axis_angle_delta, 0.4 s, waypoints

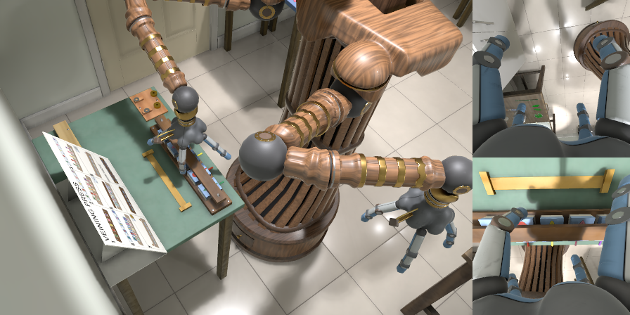R 494 -25 95, 0 0 -100, -64 -77 0, 143, tips 0 -76 188, 141 0 162, 0 87 185, -146 0 158. L 148 627 345, 0 0 -100, 68 -74 0, 195, tips 0 110 179, 110 0 179, 0 -110 179, -110 0 179. Camera 831 803 1383, -31 -47 -83, -88 48 6

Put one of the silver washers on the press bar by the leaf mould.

right position: 0.0 0.0 0.0; gripper: 9.5; thumb: 0.0 2.0 -0.2; index: 0.5 0.0 -0.5; middle: 0.0 -3.1 0.1; ring: 0.0 0.0 0.0
left position: 0.0 0.0 0.0
